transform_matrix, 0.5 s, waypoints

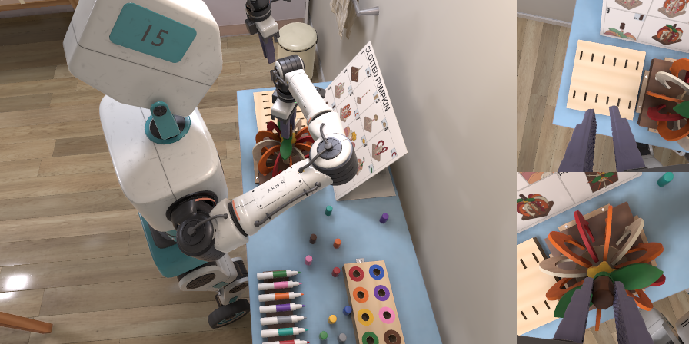R 398 56 209, 0 0 -100, -79 -61 0, 27. L 443 281 304, 14 0 -99, 0 -100 0, 19. Base. Camera 83 -537 1138, 16 47 -87, 91 -41 -6
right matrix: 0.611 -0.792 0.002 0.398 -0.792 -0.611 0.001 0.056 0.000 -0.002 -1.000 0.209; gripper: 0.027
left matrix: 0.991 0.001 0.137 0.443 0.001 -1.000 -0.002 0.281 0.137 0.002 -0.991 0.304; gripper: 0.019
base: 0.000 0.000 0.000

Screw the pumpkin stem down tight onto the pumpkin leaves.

right matrix: 0.330 -0.944 0.002 0.398 -0.944 -0.330 0.001 0.056 0.000 -0.002 -1.000 0.210; gripper: 0.017
left matrix: 0.991 0.001 0.137 0.444 0.001 -1.000 -0.002 0.281 0.137 0.002 -0.991 0.304
